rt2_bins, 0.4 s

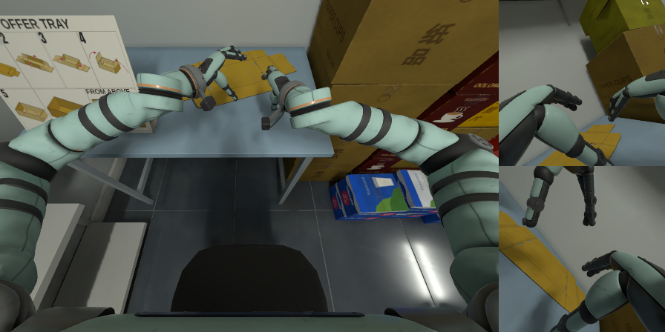R 596 -57 925, 51 11 -85, 81 25 52, 81, tips 13 -10 103, 18 89 104, 3 90 105. L 592 29 978, 38 -62 -69, -77 20 -60, 81, tips 13 10 103, 18 -89 104, 3 -90 105. Base. Head 0 49. Camera 190 0 1253, 46 0 -89, 0 -100 0

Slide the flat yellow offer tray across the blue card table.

0 128 128 128 128 128 128 0 128 128 128 128 128 128 128 128 128 149 158 121 178 94 172 0 128 128 128 128 128 128 128 128 128 128 128 128 128 128
